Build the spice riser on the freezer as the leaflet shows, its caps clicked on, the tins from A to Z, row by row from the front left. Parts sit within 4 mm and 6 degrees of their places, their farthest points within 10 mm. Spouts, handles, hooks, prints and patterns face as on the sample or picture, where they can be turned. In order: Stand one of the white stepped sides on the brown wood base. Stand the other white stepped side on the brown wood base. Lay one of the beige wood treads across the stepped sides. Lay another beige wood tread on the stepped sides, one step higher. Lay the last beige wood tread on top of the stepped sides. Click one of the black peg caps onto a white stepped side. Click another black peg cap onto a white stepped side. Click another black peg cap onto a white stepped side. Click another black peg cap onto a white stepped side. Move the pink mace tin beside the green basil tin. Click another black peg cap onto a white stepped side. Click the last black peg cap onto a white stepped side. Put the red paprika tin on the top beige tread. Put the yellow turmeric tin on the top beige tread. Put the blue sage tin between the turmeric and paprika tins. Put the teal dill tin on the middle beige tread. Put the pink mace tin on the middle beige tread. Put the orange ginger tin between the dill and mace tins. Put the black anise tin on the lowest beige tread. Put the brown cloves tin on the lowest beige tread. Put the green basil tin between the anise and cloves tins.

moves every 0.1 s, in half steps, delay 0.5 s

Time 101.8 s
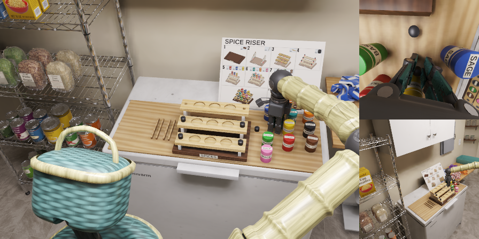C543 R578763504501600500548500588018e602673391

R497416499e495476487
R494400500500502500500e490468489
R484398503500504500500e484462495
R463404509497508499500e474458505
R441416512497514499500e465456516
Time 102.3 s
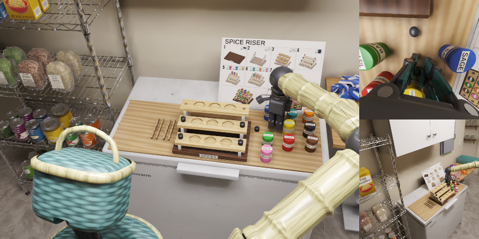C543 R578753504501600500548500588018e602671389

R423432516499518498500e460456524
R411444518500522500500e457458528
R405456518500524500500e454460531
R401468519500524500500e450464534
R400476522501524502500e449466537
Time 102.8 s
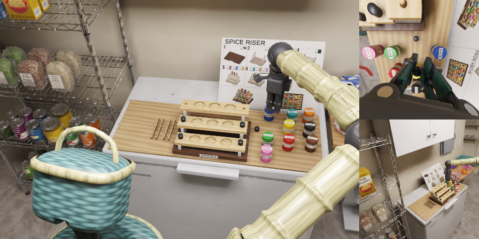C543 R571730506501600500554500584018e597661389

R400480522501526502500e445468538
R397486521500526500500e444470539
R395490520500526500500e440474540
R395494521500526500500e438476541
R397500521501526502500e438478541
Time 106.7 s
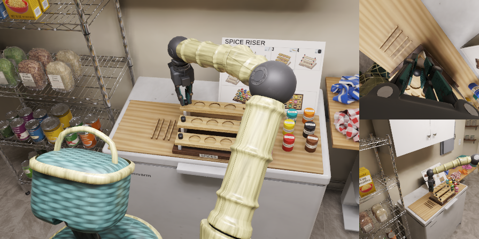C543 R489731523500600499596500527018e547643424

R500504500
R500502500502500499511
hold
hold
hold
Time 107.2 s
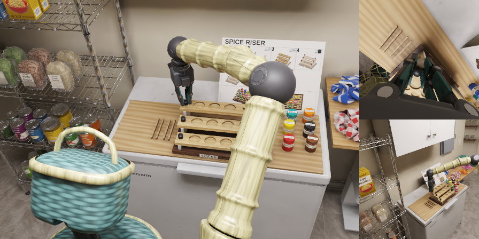C543 R489731523500600499596500527018e547643423

R500500500
R500486500
R500470500
R502460499500498500500e506494492
R509462497498494501500
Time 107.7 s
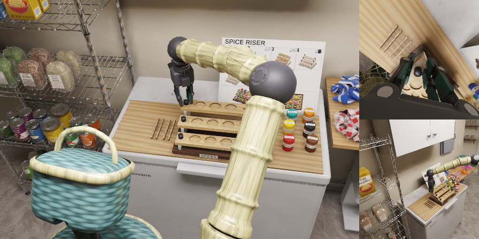C543 R489731523501600499596500527029e547642423

R533470493498486501500
R557476487500478500500
R576478480500470500500
R590482477500464500500e571514461
R593486476500462500500e575520461
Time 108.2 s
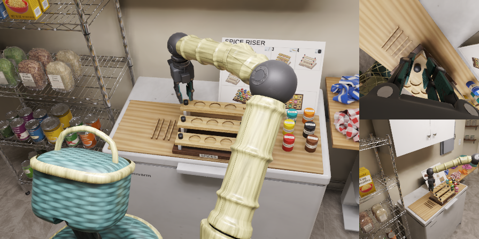C543 R489725523501600499596500528029e548641421

R594490478500462500500e571522461
R594492478500464500500e565522461
R591496477500464500500e563524461
R593500476499462498500e560526460
R594502478499462498500e557526461
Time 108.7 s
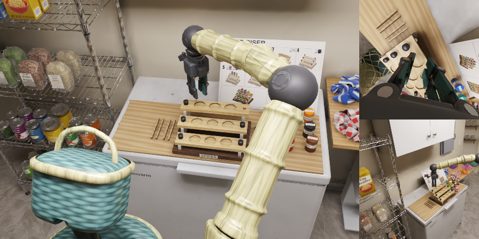C543 R510719518500600499584500555029e564643412

R594506478499462498500e555530462
R591512477500464500500e553532463
R591522477500464500500e553536463
R590532478499464498500e550538466
R576554482499468498500e545542472
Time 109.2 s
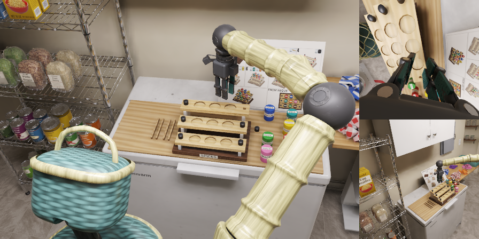C543 R533718512500600500562500578029e581650401

R561576485500476500500e538544481
R533592493500486500500e526540495
R509596497e515536507
R497586499e510530511
R497572499e506522511
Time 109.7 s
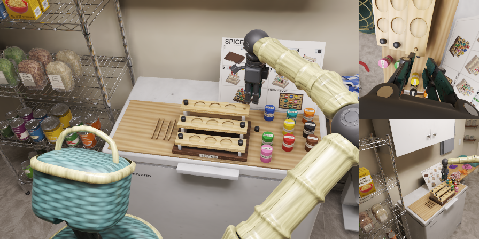C543 R560726506501600500529500596029e595660391

R499548498e505518509
R498528501
R498510501
R497502499
hold
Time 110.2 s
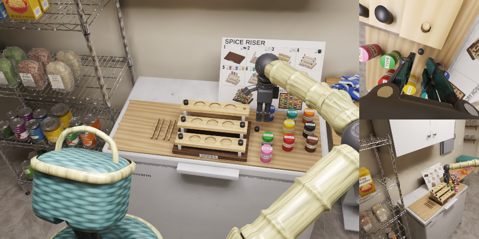C543 R564748505501600499523500597029e599669392

hold
hold
hold
R498498501
hold
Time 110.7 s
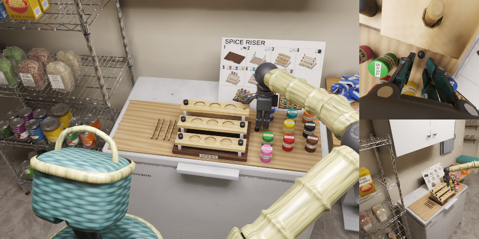C543 R565754504501600500524500597029e600671393

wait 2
R498512501
R496526501
R498536501
R500534500500502500500
R499524498
R498514501
R498506501
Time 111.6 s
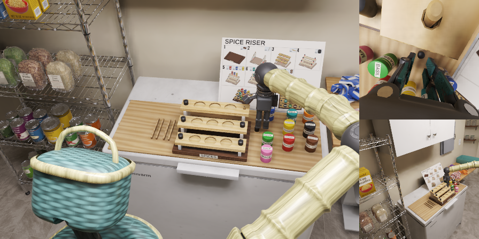C543 R564757505501600500524500597029e600671394

hold
R499498498500500500479
hold
hold
hold
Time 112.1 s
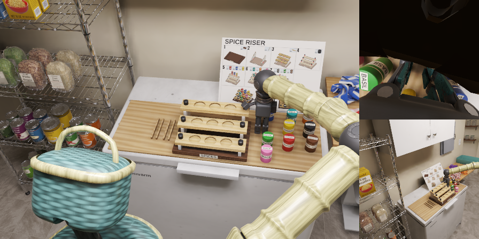C543 R564762505501600500524500597029e600673395

R498496501
R498482501
R500462500e500492494
R499436498e498482488
R497414499e495474487
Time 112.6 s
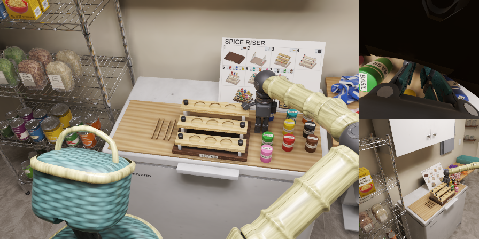C543 R564762505501600499524500597018e600673395

R494396500500502500500e489464487
R489394499499506498500e485462488
R482396496499516498500e482460491
R473404495498526501500
R465428495498534501500
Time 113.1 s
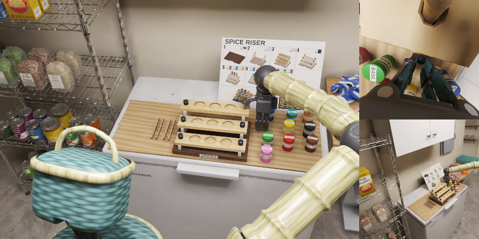C543 R564752505500600500524500597018e599669392

R460454495500536500500
R460478495500538500500
R462496494500536500500e485484505
R466512495500532500500e490492508
R473520497500526500500e494496506
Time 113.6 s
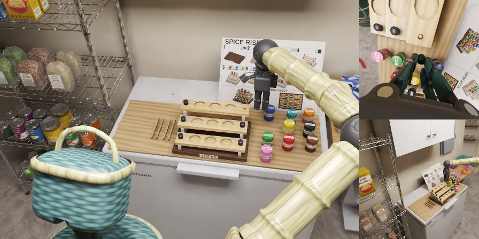C543 R560725504500600500538500592018e594658390

R482522498500514500500
R491520499500506500500
R497512499
hold
hold
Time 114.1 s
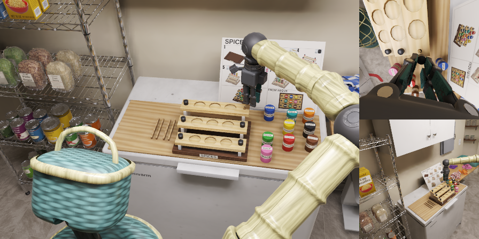C543 R550724503501600499568500574018e591653391

hold
hold
R500506500
R500512500
R500514500
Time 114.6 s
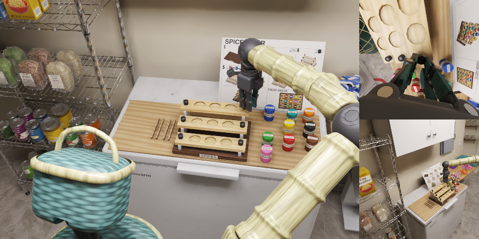C543 R549726502501600499570500572018e591654391

R500512500
R500512500
R498514501
R498518501
R497520499
R499528498
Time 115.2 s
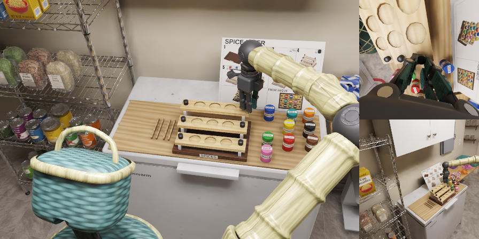C543 R549729503501600499569500572018e591654392

R502534499
hold
hold
R502520499
R502508499e498504507
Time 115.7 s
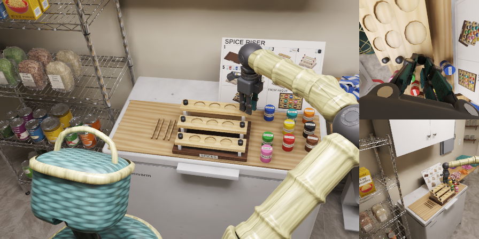C543 R549731503500600501570499572018e592655391

R500504500
R498502501497500499511
hold
hold
hold
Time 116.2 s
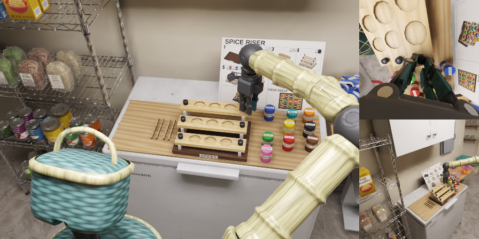C543 R549731503500600500570500572018e592655391

R499498498
R499484498
R500464500
R506446500500504500500
R516440497500508500526e499486485
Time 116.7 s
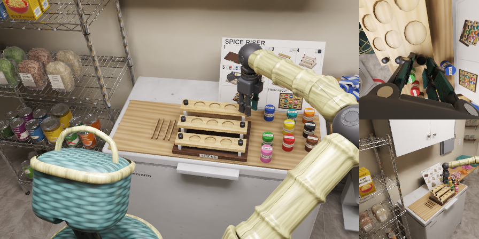C543 R549731503501600499569500572029e591655392

R537460496500518500500e508496480
R558490495500528500500e514504480
R572516494500536500500e520512478
R575530491500538500500e524516479
R575542491500538500500e525520481
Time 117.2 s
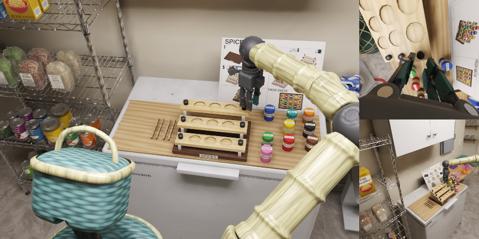C543 R551721502500600499572500570030e591652390

R576548493500538500500e524522483
R578556492499538498500e523526486
R573556492499536498500e521526486
R563554493500532500500
R549548494500526500500
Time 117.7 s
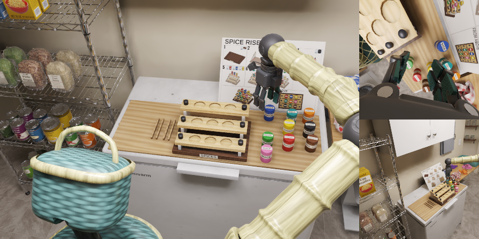C543 R569725500500600499590501544055e596655384

R530536496501516497500
R515522499501508497500
R504508499
hold
hold
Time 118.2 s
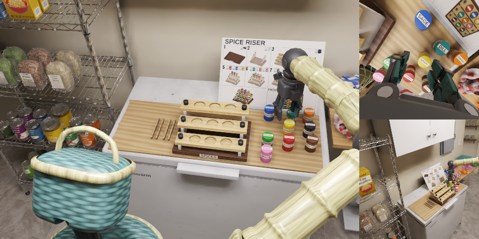C543 R589741498499600499599501512055e601662381

hold
R498512501
R498528501
R498538501e506516506
R497536499e506516506
R497524499e503510503
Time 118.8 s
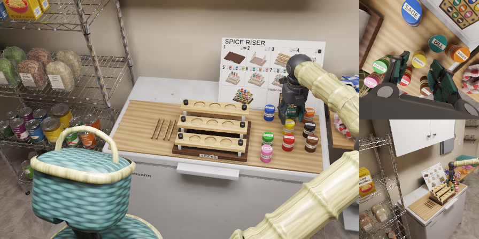C543 R590743498500600499599500510055e602663381

R497514499e501506504
hold
hold
R500498500500500500481
hold
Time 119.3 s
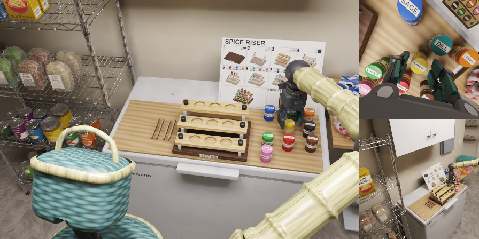C543 R590752498500600499599500511055e603666382

hold
hold
R497498499
R497484499
R498464501
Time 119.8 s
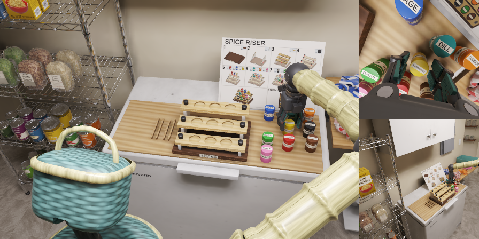C543 R590752498500600499599500511050e603666382

R498436501
R494416500e490474491
R484402501e487470492
R472402503e480464498
R452408508e473460507
